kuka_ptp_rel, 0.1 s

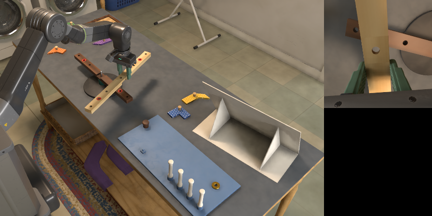R joints 68 67 44 0 69 1, 254 -672 154, 0 0 -100, 94 35 0, 36. Torso joints 541. Camera -813 -10 1128, 56 -46 -69, -64 -77 0

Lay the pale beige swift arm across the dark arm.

PTP_REL {A1 -1.82, A2 1.25, A3 -2.33, A4 -0.04, A5 1.12, A6 5.95}
GRIP(25.7)
